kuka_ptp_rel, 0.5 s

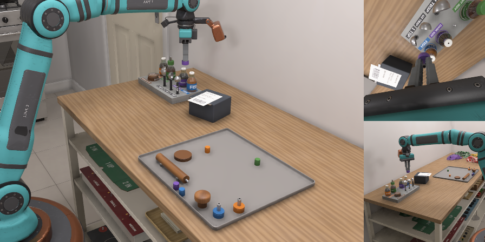R joints -21 17 79 0 84 41, 782 276 176, 0 -1 -100, 34 94 -1, 9. Base. Camera 275 -1255 680, 27 86 -44, 95 -30 0

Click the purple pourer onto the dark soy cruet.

PTP_REL {A1 -2.09, A2 2.31, A3 -1.43, A4 0.02, A5 -0.92, A6 2.09}
GRIP(0.0)
